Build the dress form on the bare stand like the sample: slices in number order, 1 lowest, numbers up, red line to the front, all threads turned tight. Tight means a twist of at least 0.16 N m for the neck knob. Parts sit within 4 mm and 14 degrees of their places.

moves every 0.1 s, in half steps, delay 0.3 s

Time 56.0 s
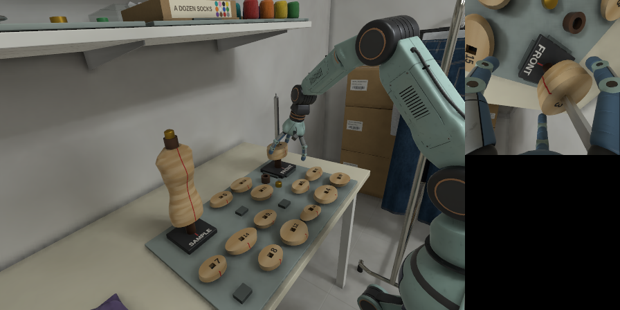C525 R554611489478596519427471561141t500422647i568539647m432539647e597506406

R549506404493496492500t500498499i502501499m498501499
R545508401492496490500t500503501i496498501m504498501
R542512402492496490500t500500499i501501499m499501499
R542518402493496492500t500499499i502501499
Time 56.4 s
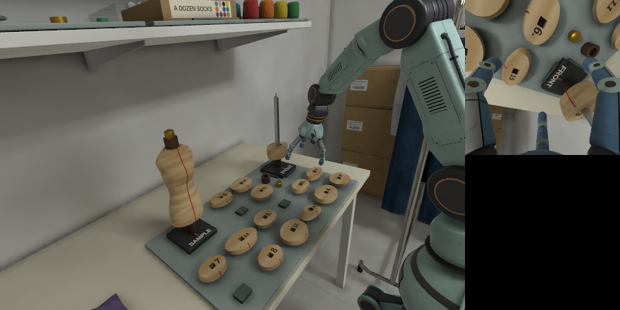C525 R567610469482597515424476561132t500425648i564537648m436537648e603498392

R539530407493496492500t500498499
R536544417493496492500
R529550432494496494500
R520542455494498496500
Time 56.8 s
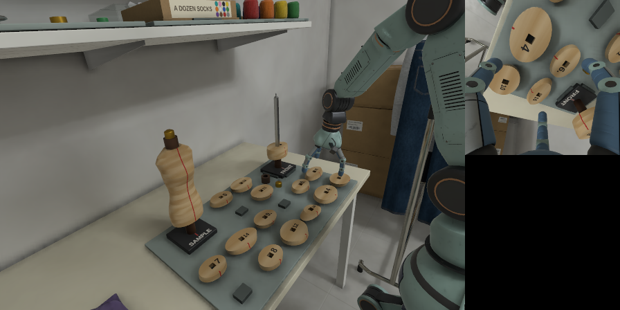C525 R575613450487598511422482559132t500426647i564537647m436537648e606494382

R512528474
R505514490
hold
hold
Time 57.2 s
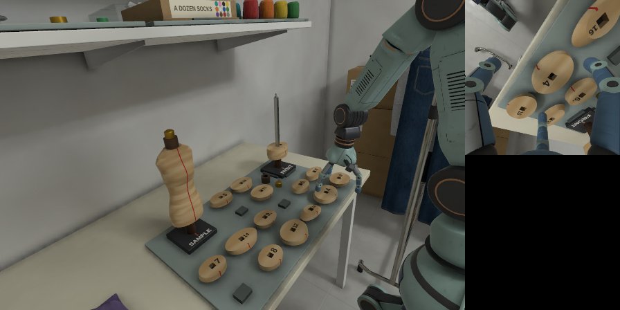C525 R582624434491599507419489558135t500424647i565537647m435538647e607493380

R501514502499494498500
R503528503499488498500
R503534503500490500500
R503536501
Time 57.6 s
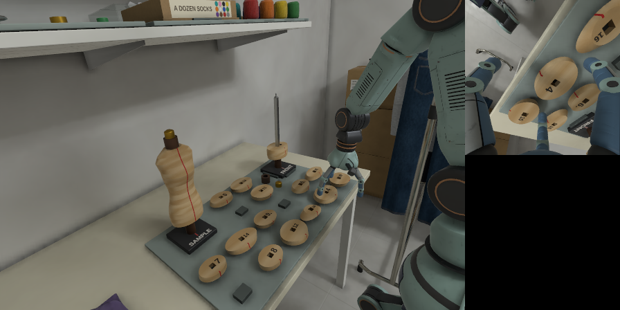C525 R583625433491599506419489558135t500424647i565537647m435538647e607493381

R500532500500498500500
R500524500t500508500i495497500m504497500
R500512500t500514500i490494500m509494500
R500506500i490495500m509495500
